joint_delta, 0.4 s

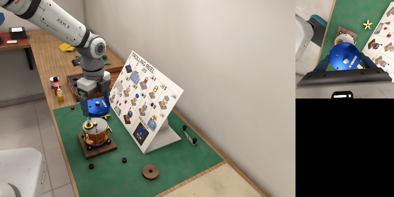R joints -41 7 123 -1 50 -93, 359 261 1001, 1 0 -100, 71 70 0, 95. Torso joints 471. Base. Camera 365 -365 1450, 23 80 -55, 97 -23 7

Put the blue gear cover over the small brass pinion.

R477517519508462504490
